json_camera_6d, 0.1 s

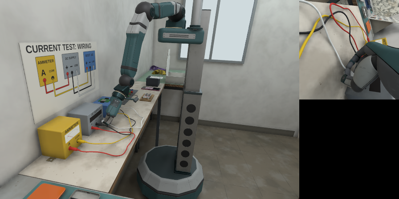R -205 125 842, -43 83 34, -11 33 -94, 0, tips 19 35 107, 19 50 108, 6 45 63. Base. Camera 412, 4 -94 -33
{"arm": {"position": [-0.205, 0.125, 0.842], "rotation": [0.894, 0.447, 0.047, -0.113, 0.325, -0.939], "gripper": 0.000, "thumb": [0.019, 0.035, 0.107], "index": [0.019, 0.050, 0.108], "middle": [0.006, 0.045, 0.063]}, "base": [0.000, 0.000, 0.000]}

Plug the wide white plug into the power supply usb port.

{"arm": {"position": [-0.204, 0.118, 0.841], "rotation": [0.893, 0.448, 0.048, -0.114, 0.326, -0.938], "gripper": 0.000, "thumb": [0.019, 0.043, 0.103], "index": [0.021, 0.042, 0.103], "middle": [0.006, 0.045, 0.063]}, "base": [0.000, 0.000, 0.000]}
